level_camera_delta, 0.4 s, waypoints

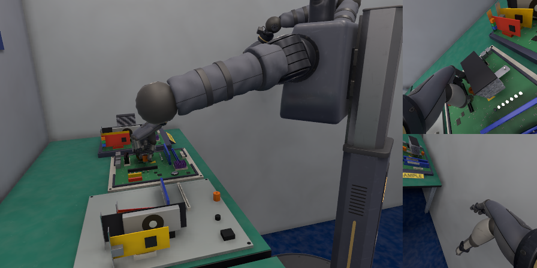R 240 95 1416, 0 100 0, -80 0 60, 96, tips 15 -12 123, 21 106 124, 4 106 125, -13 107 122, -28 104 102. L -208 347 920, 0 100 0, 98 0 17, 5, tips 6 -33 124, 25 -62 125, 6 -45 70, -10 -41 63, -22 -41 56. Base. Camera 388, -1 29 96, 100 3 0

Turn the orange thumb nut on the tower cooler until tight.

R500500500 L500499500500499500495t511489497i492512497m500500500r500500500l501500499 B500500500
